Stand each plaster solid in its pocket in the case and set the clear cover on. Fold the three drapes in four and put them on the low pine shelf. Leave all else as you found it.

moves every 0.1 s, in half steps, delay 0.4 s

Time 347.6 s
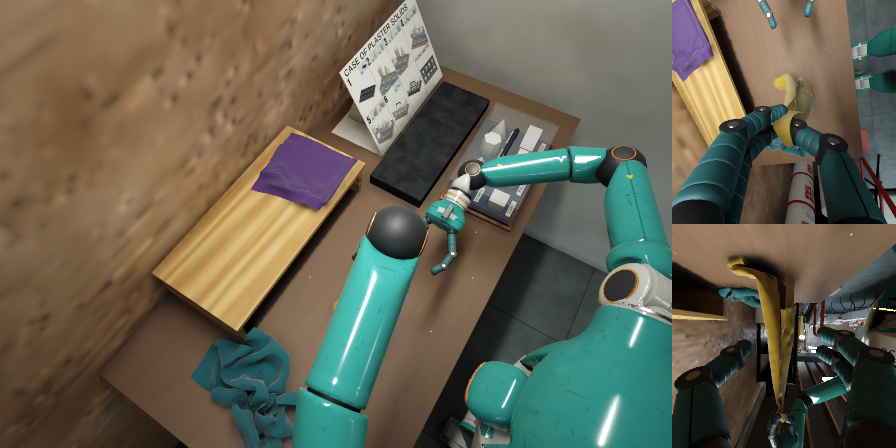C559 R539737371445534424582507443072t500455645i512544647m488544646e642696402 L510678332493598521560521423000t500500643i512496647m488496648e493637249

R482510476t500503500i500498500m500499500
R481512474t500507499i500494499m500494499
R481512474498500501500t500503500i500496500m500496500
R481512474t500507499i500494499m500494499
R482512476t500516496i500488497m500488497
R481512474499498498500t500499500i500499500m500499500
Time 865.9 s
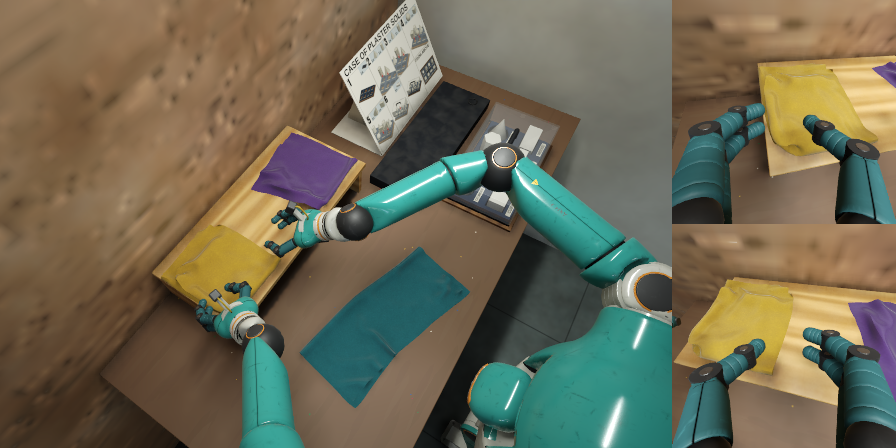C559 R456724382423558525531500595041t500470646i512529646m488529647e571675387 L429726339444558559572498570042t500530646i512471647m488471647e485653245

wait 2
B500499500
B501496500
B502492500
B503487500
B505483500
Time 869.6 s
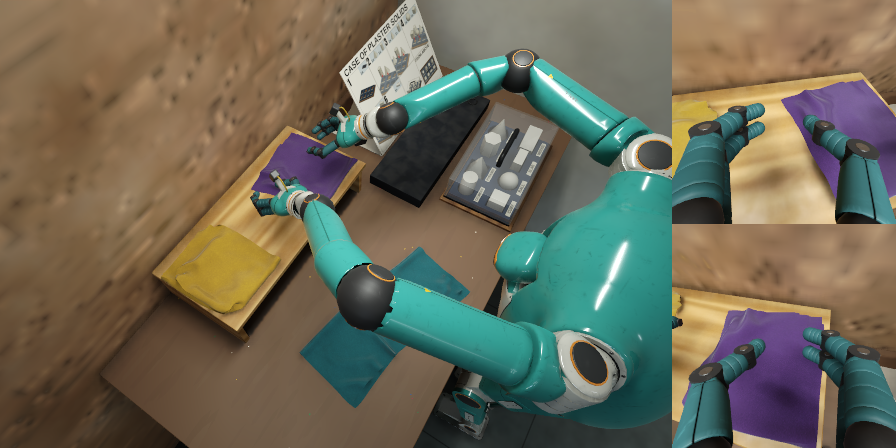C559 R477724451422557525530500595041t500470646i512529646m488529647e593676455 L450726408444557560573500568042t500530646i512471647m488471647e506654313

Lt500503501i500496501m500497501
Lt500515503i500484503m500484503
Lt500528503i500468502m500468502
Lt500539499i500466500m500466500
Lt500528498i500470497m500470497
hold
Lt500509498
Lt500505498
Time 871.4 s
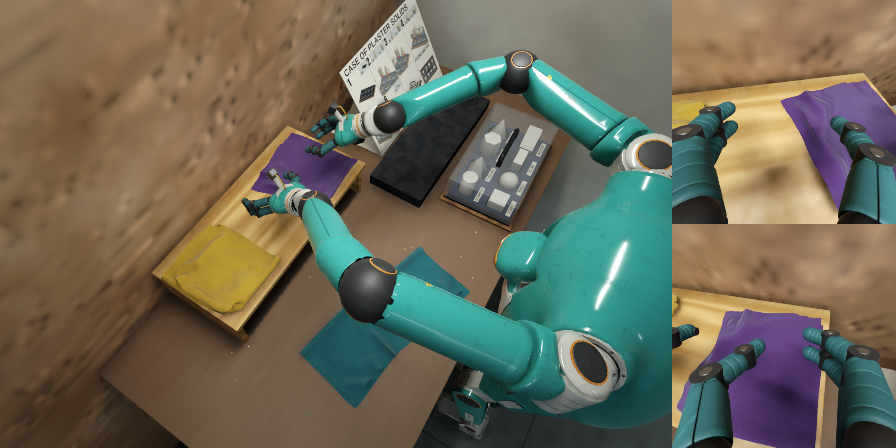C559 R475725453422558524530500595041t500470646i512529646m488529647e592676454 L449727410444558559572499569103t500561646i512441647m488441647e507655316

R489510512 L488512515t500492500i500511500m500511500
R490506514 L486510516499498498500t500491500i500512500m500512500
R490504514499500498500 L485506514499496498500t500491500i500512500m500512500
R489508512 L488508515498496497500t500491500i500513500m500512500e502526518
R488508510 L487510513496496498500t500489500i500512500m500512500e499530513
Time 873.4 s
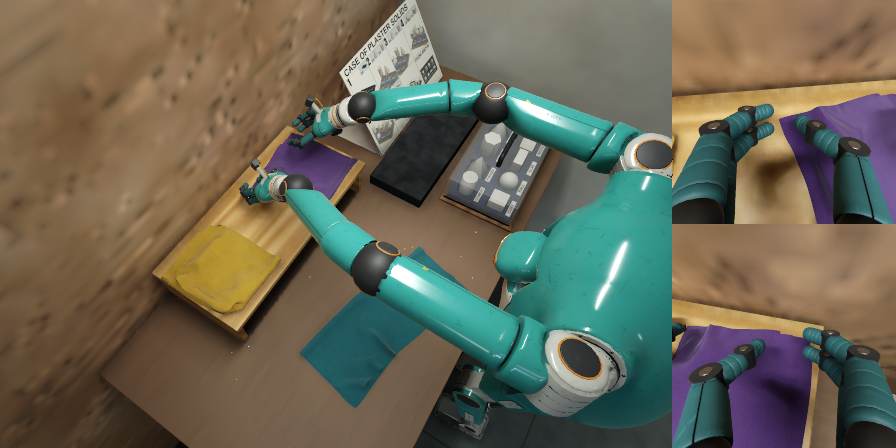C559 R462734466425562523529501596041t500470646i512529646m488529647e579686441 L437740424443564552567500574023t500521645i512481646m488481646e511679335

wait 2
L499502503495500503500t500503500i500496500m500497500
L500504504493500507500
L502508506488500510500i500497500
L500508504484498512500
L502508503486498511500
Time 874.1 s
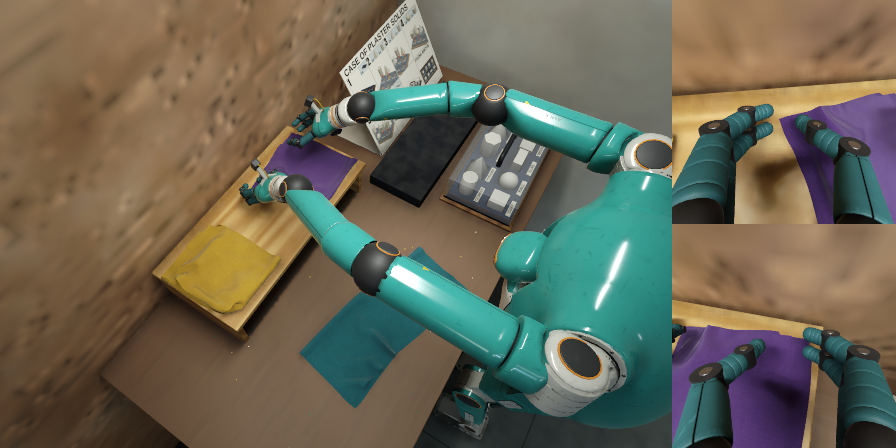C559 R462734466425562523529501596041t500470646i512529646m488529647e579686440 L437740424443564552567500574023t500521645i512481646m488480646e511679335

L500504504491500508500
hold
hold
hold
hold
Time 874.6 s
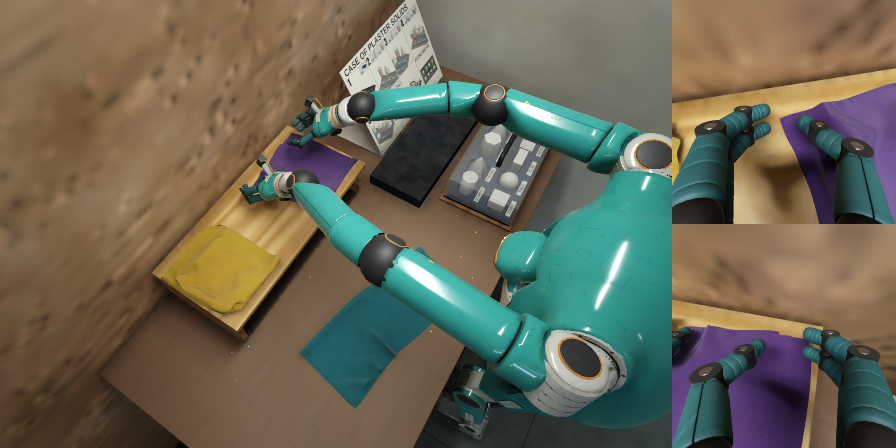C559 R462734466425562523529501596041t500470646i512529646m488529647e579686440 L437742425437564544566514574029t500524645i512477646m488477646e515681341

L500502500
L500504500
L500506500
L500504500
L500504500
L500506500
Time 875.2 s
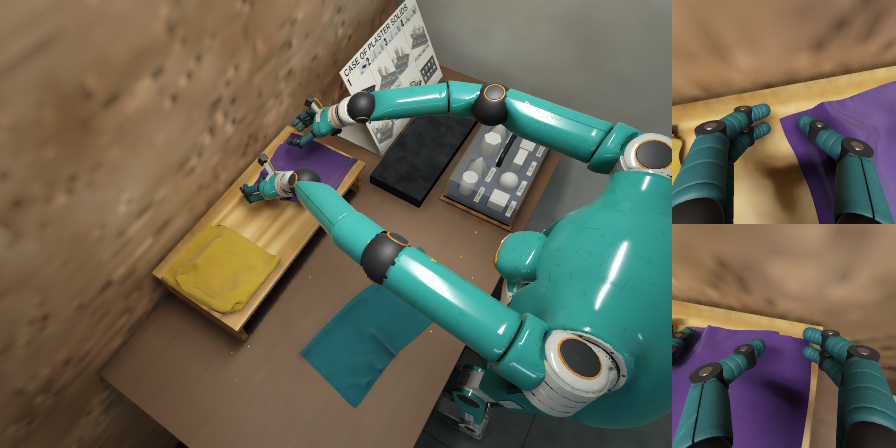C559 R462734466425562523529501596041t500470646i512529646m488529647e579686440 L437742425436564543566516573029t500524645i512477646m488477646e516682341

L500508500
hold
hold
L500508500498500501500t500496500i500504500m500503500
L501508502495500503500i500505500m500504500
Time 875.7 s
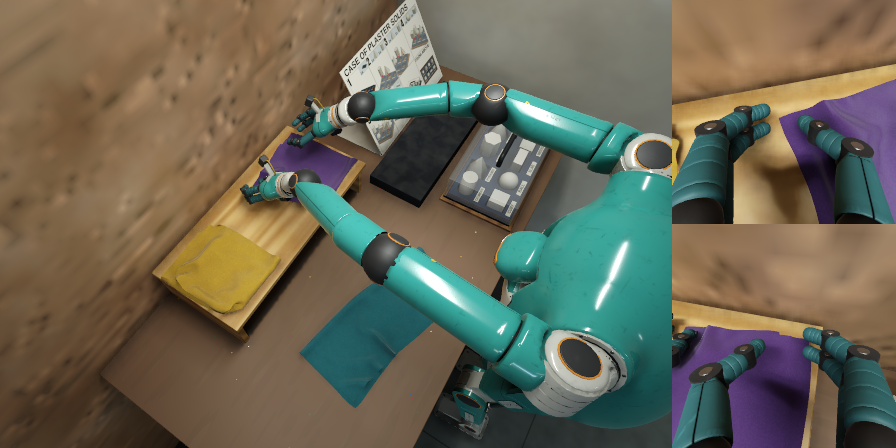C559 R462734466424562523529501596041t500470646i512529646m488529647e579686440 L437743425436563543566517573029t500524645i512477646m488477646e516682342

L503508501492500505500t500496500
L504508502492500505500t500496500i500505500m500504500
L504508502492500505500t500496500i500505500m500504500
L503506501492498505500t500496500i500505500m500504500
L500506500492498505500t500497501i500505500m500504500
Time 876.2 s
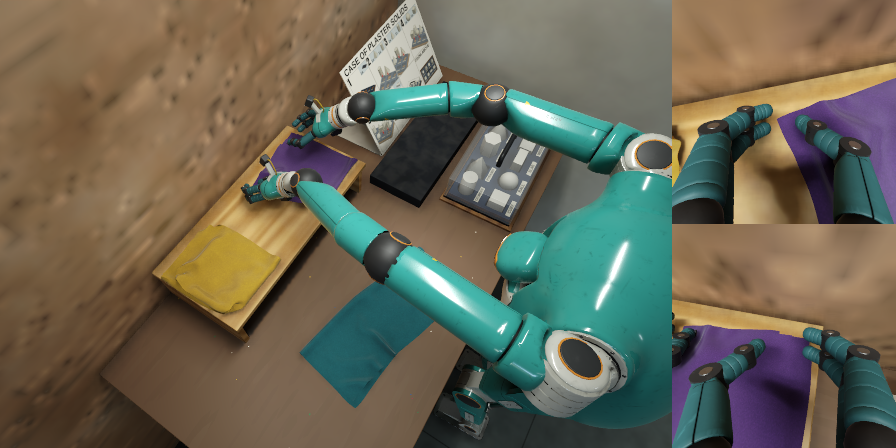C559 R462734466425562523529501596041t500470646i512529646m488529647e579686440 L437743425435563542566520573024t500521645i512480646m488478646e517683343

L501506502491500508500t500497501i500505500m500504500
L504506502489500509500t500497501i500505500m500504500
L504506502489500509500t500496500i500505500m500504500
L502508503489500509500t500496500i500505500m500504500
L501506502488498508500t500497501i500505500m500504500
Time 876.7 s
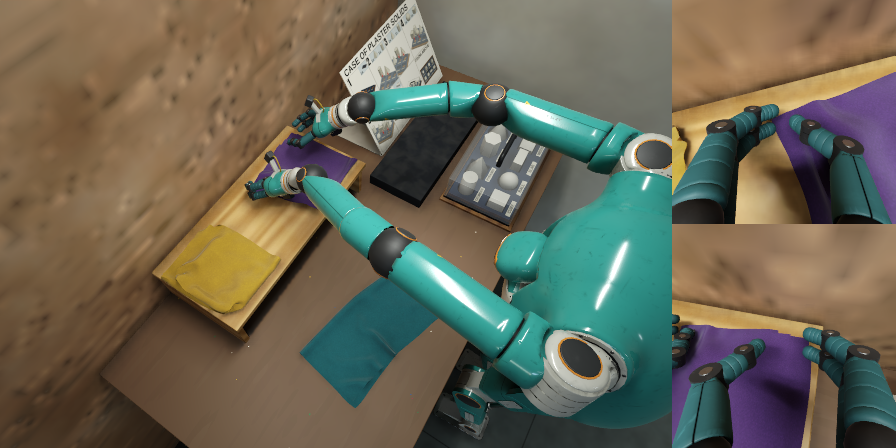C559 R462734466425562523529501596041t500470646i512529646m488529647e579686440 L438743426431562538564528571011t500514645i512487647m488484646e519684345

L503506501490498506500t500497501i500505500m500504500
L503506501493500504500t500496501i500505500m500505500
Lt500496500i500505500m500506500
L500508500t500495500
Lm500508499
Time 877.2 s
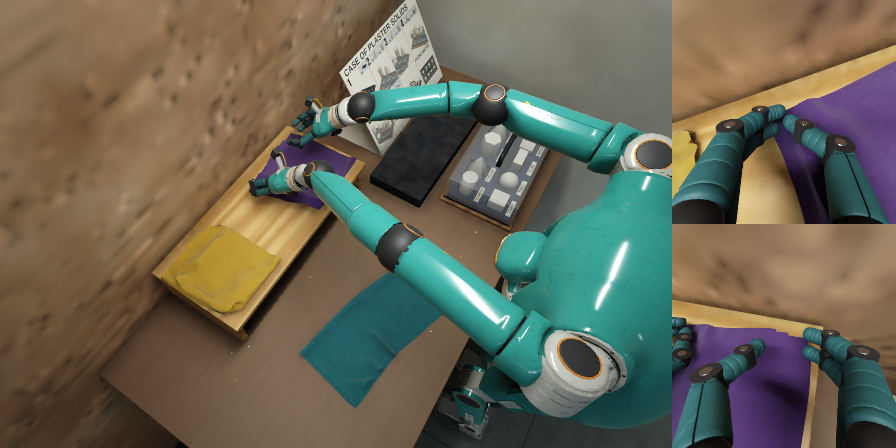C559 R462734466425562523529501596041t500470646i512529646m488529647e579686440 L439743427426559532561540568000t500507645i512494647m488488647e523687349

Lm500508499
Lm500508499
Lt500494497i500507497m500507497
Lt500484491i500514493m500514493
Lt500476486i500521489m500521489
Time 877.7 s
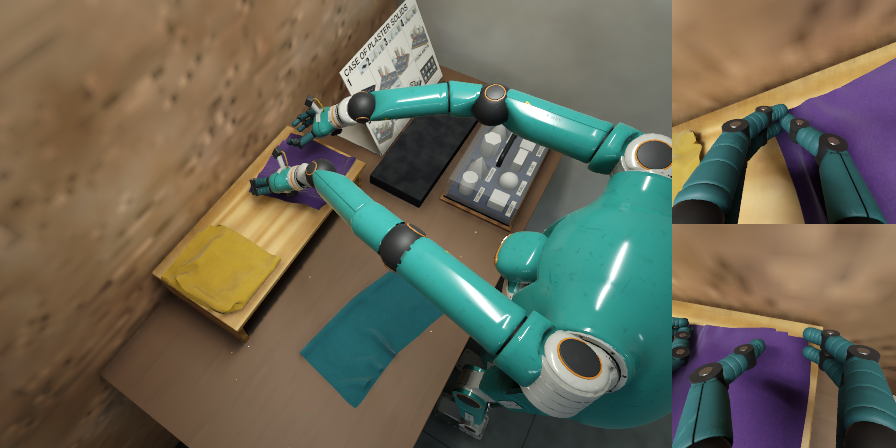C559 R462734466424561523529501596041t500470646i512529646m488529647e579686440 L438743427425558531560543567000t500504647i512496648m488491648e524688350

Lt500475484i500523487m500523488
Lt500478485
Lt500480486
L500502500500500500500
L501502502502500496500
L504504502507500493500
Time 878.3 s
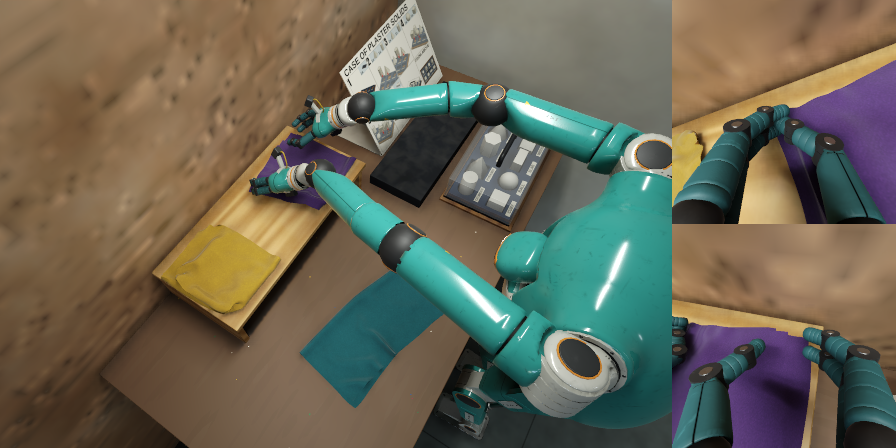C559 R462734466425562523529501596041t500470646i512529646m488529647e578686440 L438743427424558530560543567000t500497643i512499647m488493647e524688350

L504498502511502491500
L503492501511502488500
L500486500511500488500
L498482501512500490500
L499488503511500491500
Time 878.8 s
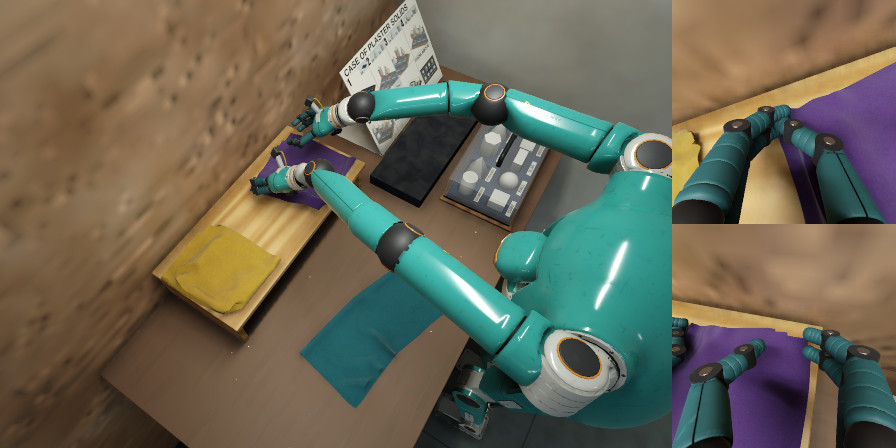C559 R462734466424562523529501596041t500470646i512529646m488529647e579686440 L438743427426559532561540568000t500497643i512499647m488495647e523687350

L498492501506500494500
L500496500502502496500t500508502i500497500m500499500
hold
Lt500507501i500497500
Li500498500
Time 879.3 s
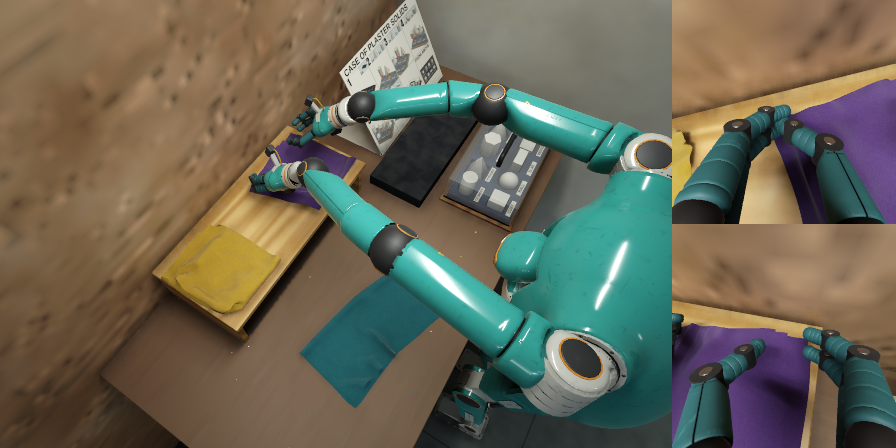C559 R462734466424561523529500596041t500470646i512529646m488529647e579686440 L439739428432562539565526572000t500497643i512499647m488496647e519682346

Lt500504501i500499500m500501499
Lt500503501m500502499
hold
Lt500502500
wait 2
Lt500505502i500496501m500499500
Lt500512502i500489501m500493500
Lt500519503i500483502m500485501
Lt500519502i500483501m500484501
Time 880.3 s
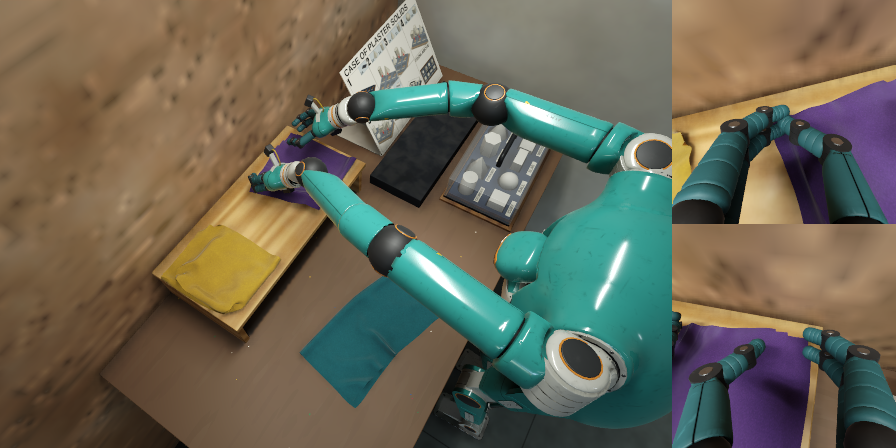C559 R462734466424562523529501596041t500470646i512529646m488529647e579686440 L439739428433563540566525571000t500502642i512498646m488496646e519681345

Li500488500
Lt500505500i500494500m500495500
Lt500501500i500498500
Lt500499500
hold
Li500501500
